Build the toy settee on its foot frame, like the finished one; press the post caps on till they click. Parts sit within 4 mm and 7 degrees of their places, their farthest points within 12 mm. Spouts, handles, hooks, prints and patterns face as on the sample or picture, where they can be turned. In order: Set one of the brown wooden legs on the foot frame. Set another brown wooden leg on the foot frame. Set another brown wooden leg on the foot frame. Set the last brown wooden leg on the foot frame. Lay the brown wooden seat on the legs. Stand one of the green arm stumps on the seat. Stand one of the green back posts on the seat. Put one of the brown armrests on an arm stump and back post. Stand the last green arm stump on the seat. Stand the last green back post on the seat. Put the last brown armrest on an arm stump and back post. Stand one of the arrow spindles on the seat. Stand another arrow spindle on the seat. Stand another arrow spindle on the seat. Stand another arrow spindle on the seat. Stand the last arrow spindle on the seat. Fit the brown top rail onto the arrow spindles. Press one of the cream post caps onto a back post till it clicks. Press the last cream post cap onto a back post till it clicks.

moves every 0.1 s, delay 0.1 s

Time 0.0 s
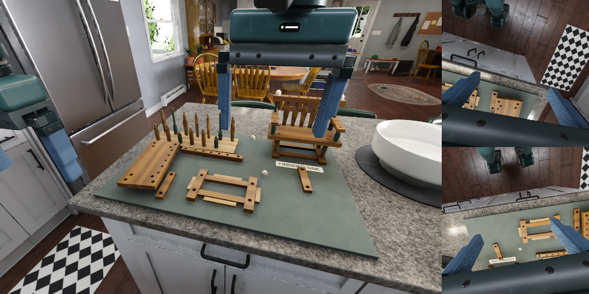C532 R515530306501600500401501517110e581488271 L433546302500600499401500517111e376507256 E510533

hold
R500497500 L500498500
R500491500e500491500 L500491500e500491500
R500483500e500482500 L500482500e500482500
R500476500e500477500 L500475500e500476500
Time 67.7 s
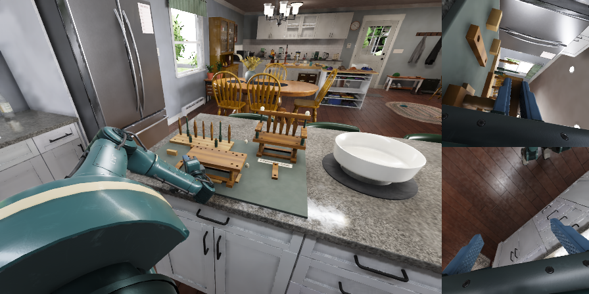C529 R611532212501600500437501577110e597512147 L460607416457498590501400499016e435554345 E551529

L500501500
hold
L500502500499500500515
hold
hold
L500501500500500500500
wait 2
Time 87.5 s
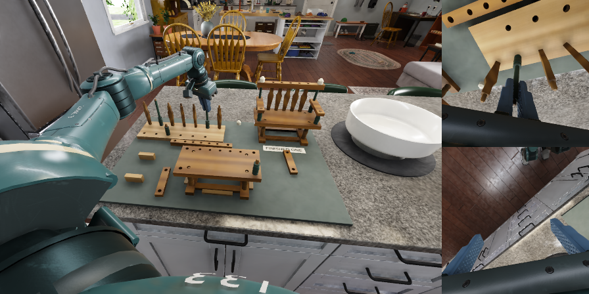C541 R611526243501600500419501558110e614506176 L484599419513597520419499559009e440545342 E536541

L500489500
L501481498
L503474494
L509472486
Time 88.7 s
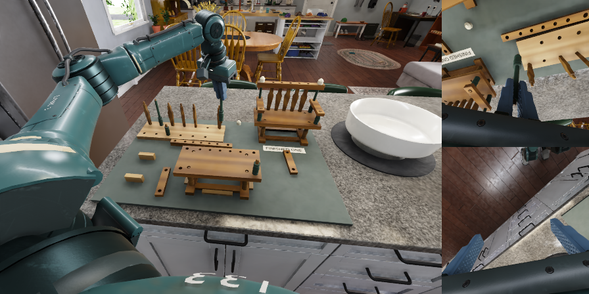C541 R611526243501600500419501558110e614506176 L500574394513597521418498558009e433537341 E536541

L530500455e508496502
L530500456
L529500455
L528500457499500500500
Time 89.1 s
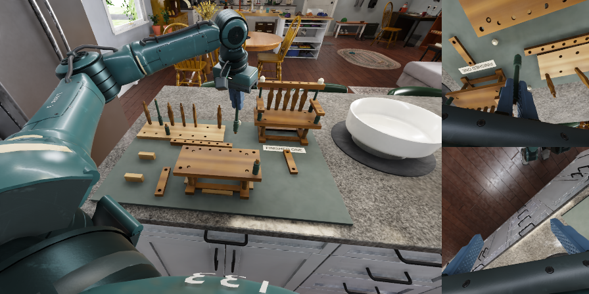C541 R611526243501600500419501558110e614506176 L513573376512597522418497557009e436535341 E536541

L526501461
L520500471
L512500481
L505500491
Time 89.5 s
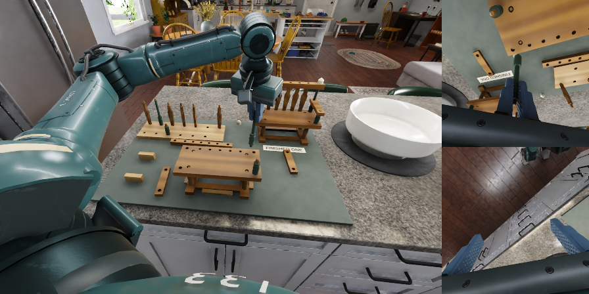C541 R611526243501600500419501558110e614506176 L523573361512597522418498557009e443535343 E536541

hold
hold
hold
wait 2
L500500501
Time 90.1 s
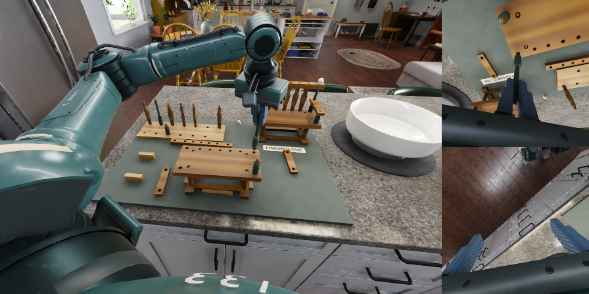C541 R611526243501600500419501558110e614506176 L524573358512597521418498557009e444535343 E536541

hold
hold
hold
L500504500500499500500
L500509500501499499500
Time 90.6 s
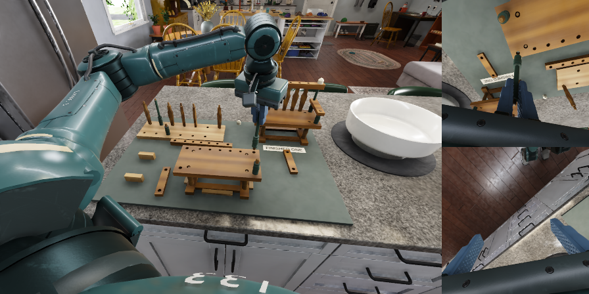C541 R611526243501600500419501558110e614506176 L524573359512597521418498557009e444535343 E536541

L500511500
L500511500
L500511500
L500513501
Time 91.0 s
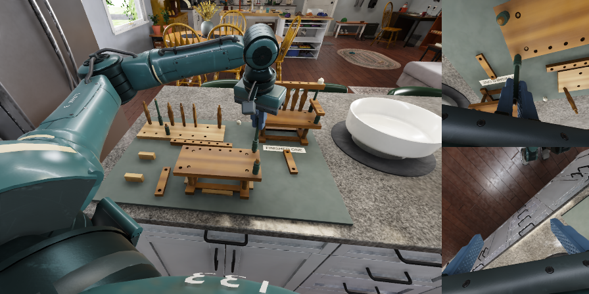C541 R611526243501600500419501558110e614506176 L524577359513597522418498557009e443537343 E536541

L501515501499500500500e501502500
L501515502
L500514501499500501500
L499513501
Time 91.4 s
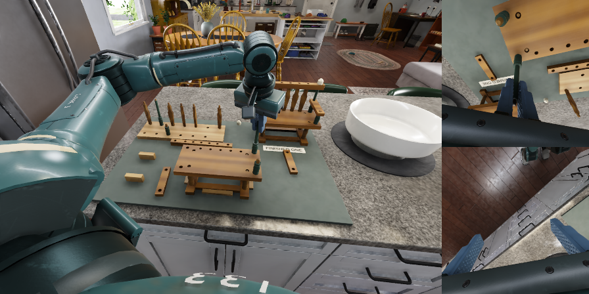C541 R611526243501600500419501558110e614506176 L525580359514597522417499556009e443537344 E536541

L499509500
L498505500499500501500
L499504499
hold
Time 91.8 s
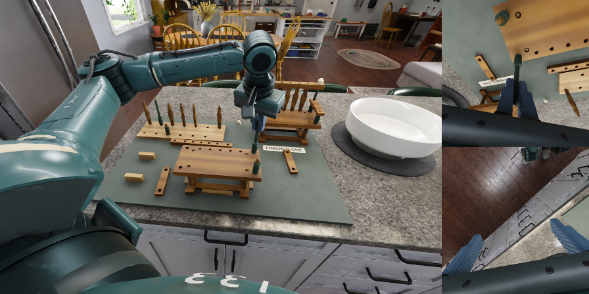C541 R611526243501600500419501558110e614506176 L524579359513597522418498557009e443537343 E536541

hold
L499502499
L499501499499500501515
hold
hold
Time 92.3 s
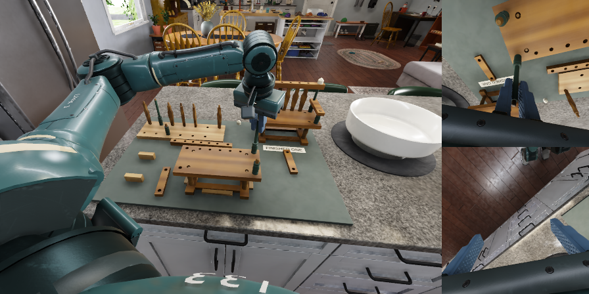C541 R611526243501600500419501558110e614506176 L524579358513597522417498556012e443537343 E536541

L500500500500500500500
L500499500
L500495500
L500489500
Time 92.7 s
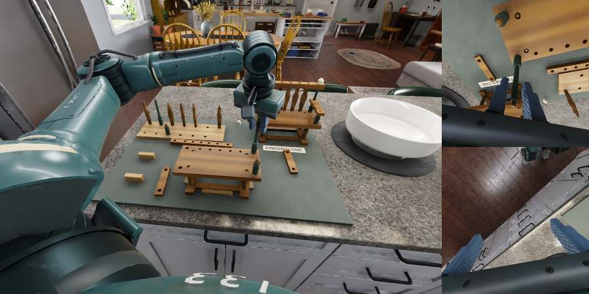C541 R611526243501600500419501558110e614506176 L524580358513597522417498556024e443537343 E536541

L501481500
L505476501500499500518
L514479504501494500500
L524487508502489500500
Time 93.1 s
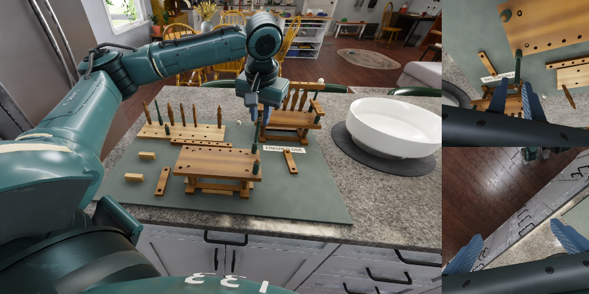C541 R611526243501600500419501558110e614506176 L526571359513597522417498555028e444535343 E536541

L533495511502485499500
L538498513502482499500
L538502512502482499500
L536507511503483499500e542497495
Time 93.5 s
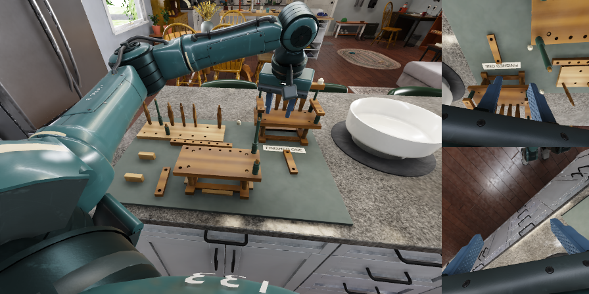C541 R611526243501600500419501558110e614506176 L539569363507596527406497535042e459532343 E536541

L530519510503486499500e533503495
L523530508502489499500e525511496
L517543506501492499500e518518497
L515550505501493499500e516523497
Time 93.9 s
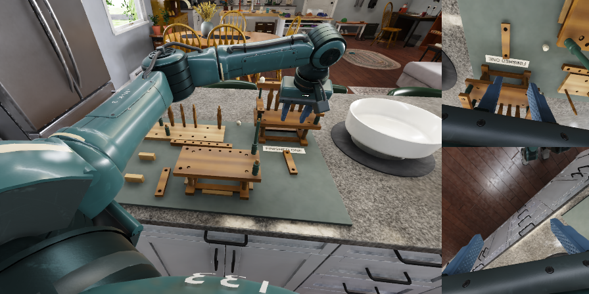C541 R611527243501600500419501558110e614506176 L551579367503595531401497517042e474534342 E536541

L514553505501494499500e515525496
L514551504501494499500e517522495
L513551504501494500500
L512545504501494500500
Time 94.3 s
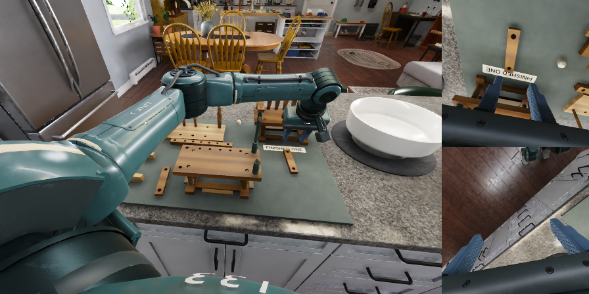C541 R611525243501600500419501558110e614505176 L556597369501595533400498509042e481542340 E536541

L509533503501496499500
L506522501501497499500
L503510500
L501503500
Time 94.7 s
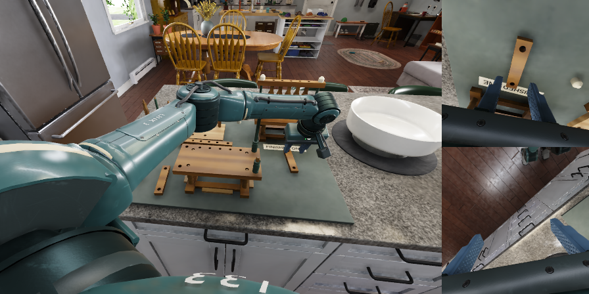C541 R611524243501600500419501558110e614505176 L560611370499594534400498502042e487549337 E536541

hold
hold
Re501496498 L500504500e501498499
L500510500
L500518500
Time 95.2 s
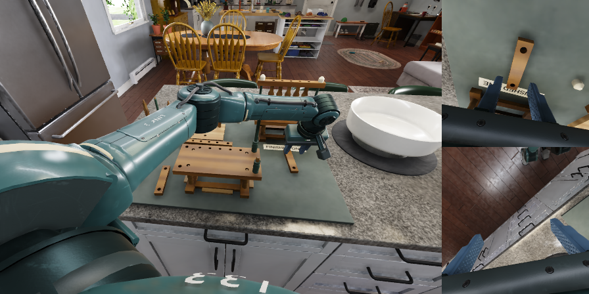C541 R611525243501600500419501558110e614505176 L560613370499594534400498502042e487550337 E536541

L500523500
L500519500
L500513500
L500506501
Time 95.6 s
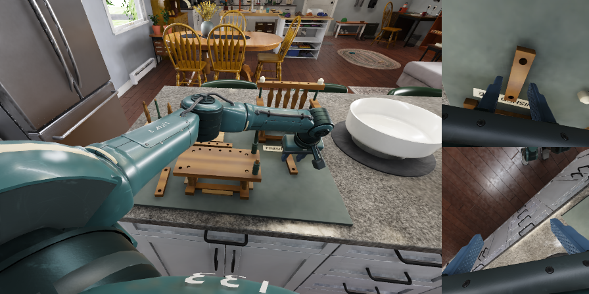C541 R611526243501600500419501559110e614506176 L560621370499594534400498502042e488554335 E536541

hold
L500500500
L500500500500500500460
hold
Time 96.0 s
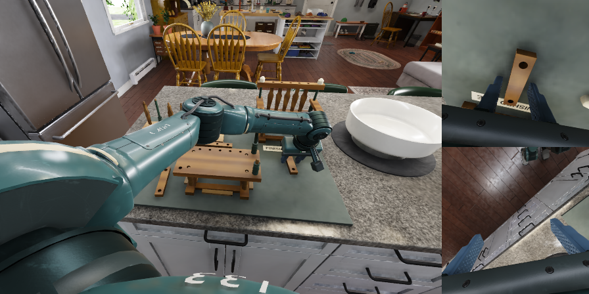C541 R611526243501600500419501558110e614506176 L560623370499594534400498502042e489555335 E536541

hold
hold
hold
hold
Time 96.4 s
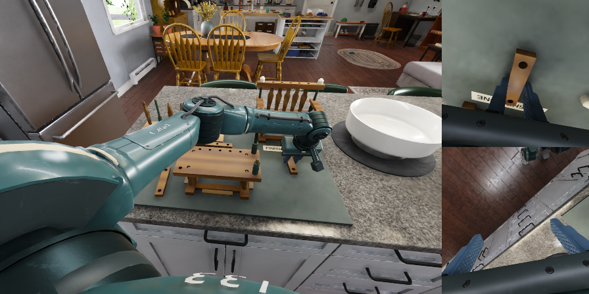C541 R611526243501600500419501558110e614506176 L560623370499594534400498502024e489555335 E536541

L500499500
L500493500
L500486500
L498477499
L496471498
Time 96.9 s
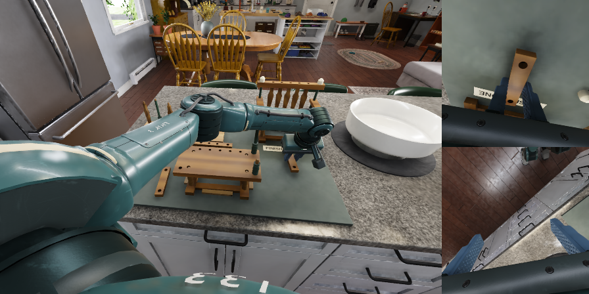C541 R611526243501600500419501558110e614506176 L560619370499594534400498502024e488554336 E536541

L493462496e489478508
L490456494500501501500
L489450493
L489449493
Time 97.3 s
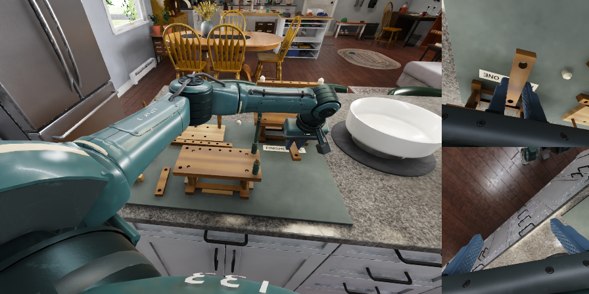C541 R611526243501600500419501558110e614506176 L557605368499594535400498502024e484546339 E536541

L488448493
L488448493e488475503
L488448493500501500500e488474502
L488450493e490473500
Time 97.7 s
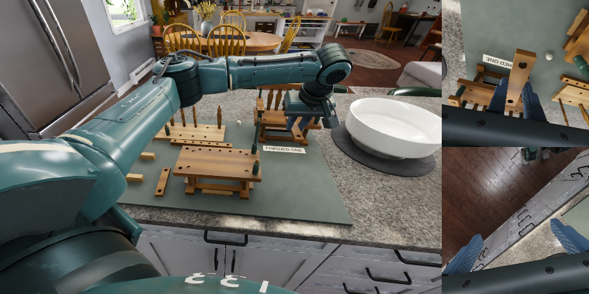C541 R611527243501600500419501558110e614506176 L552582365499594534400498503024e478537341 E536541

L483456490
L478464487499501501500
L468478482499502501500
L460492477500502500500
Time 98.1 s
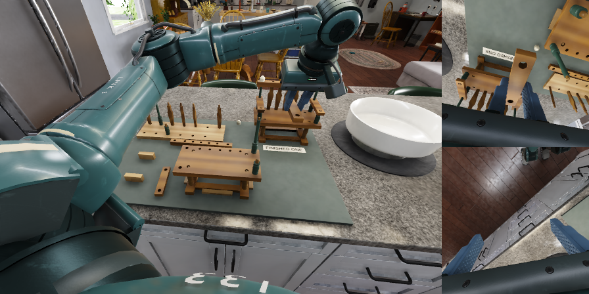C541 R611526243501600500419501558110e614505176 L544563361499594534400498504024e472527341 E536541

L456503475500502500500e456494504
L457509475e458493501
L467510480499501501500
L478509487499501501500
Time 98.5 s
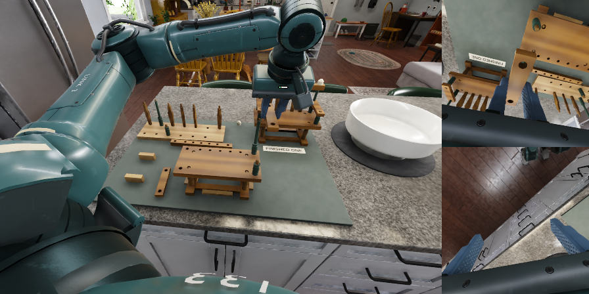C541 R611526243501600500419501558110e614506176 L527565351501594535400498507024e455525343 E536541

L490505494
hold
L500500499
hold
L500500500
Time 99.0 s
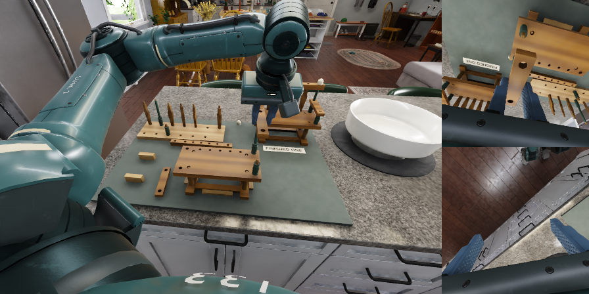C541 R611526243501600500419501558110e614506176 L523566348500594534400497508024e450526343 E536541

L500503501
L500505501
L500508501500500499500
L501509500
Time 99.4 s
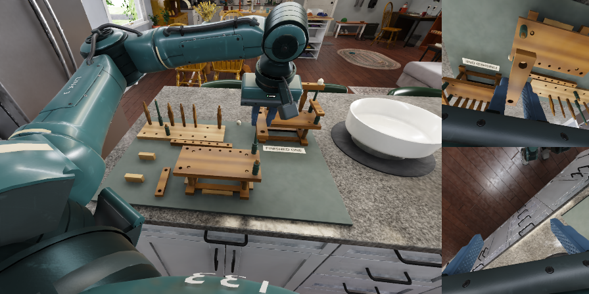C541 R611526243501600500419501558110e614506176 L523567348500594534400498508024e450527343 E536541

L500509500
L500506500
L500504501
L500503500
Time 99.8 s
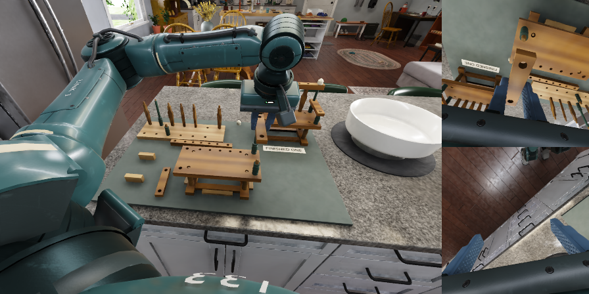C541 R611526243501600500419501558110e614506176 L523570348501594534400498508024e449528343 E536541

L500502500
hold
hold
L500505500
L500512500
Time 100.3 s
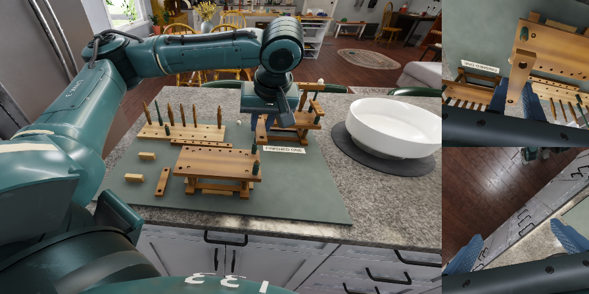C541 R611526243501600500419501558110e614506176 L523571349501594534400498508024e449529343 E536541

L500521500
L500527500
L499529500
L499526500
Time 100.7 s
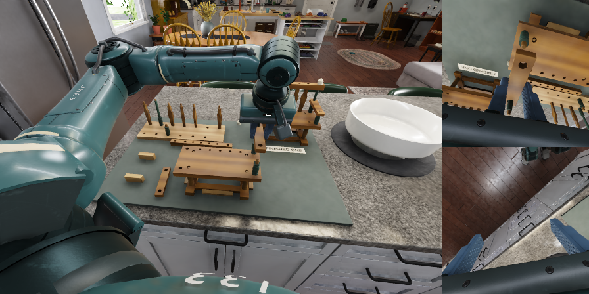C541 R611526243501600500419501558110e614506176 L523577348501594534400498508024e449533343 E536541

L500520500
L500515500e501504500
L500513501e500503500
L500513501499500501500e502502500
